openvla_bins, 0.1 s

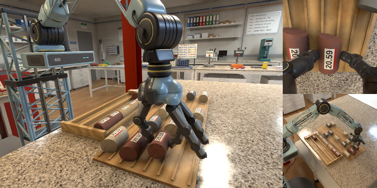R 54 123 435, 5 97 25, 90 6 -42, 38, tips 0 -32 175, 30 110 169, 0 29 177, -30 109 170. Base. Camera 301, -3 -96 -27

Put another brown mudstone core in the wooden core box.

125 113 135 128 125 127 40 128 128 128 128 127 129 128 128 128 128 128 128 128 128 128
